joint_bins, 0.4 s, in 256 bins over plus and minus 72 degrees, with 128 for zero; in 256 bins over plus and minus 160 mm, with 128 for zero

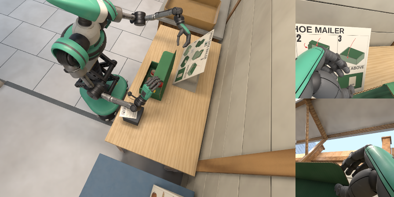R joints 31 8 5 86 134 -65 -99, 580 -123 1036, 51 86 8, -16 1 99, 26, tips 16 27 125, 22 67 126, 4 68 125, -12 68 122, -28 70 109. L joints 64 39 -18 82 78 -74 34, 648 208 1054, -1 -76 -64, -100 1 1, 26, tips 15 -27 124, 21 -67 125, 4 -68 125, -13 -68 122, -28 -70 109. Torso joints 198. Base. Camera 635 -632 1840, -7 42 -91, 94 34 8

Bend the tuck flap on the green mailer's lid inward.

128 130 127 134 126 135 136 60 128 128 128 128 128 128 128 128 128 128 128 128 128 128 128 128 128 128 128 128 128 128 69 128 128 128 128 128 128 128 128 128 128 128 128 128 128 128 128 128 128 128
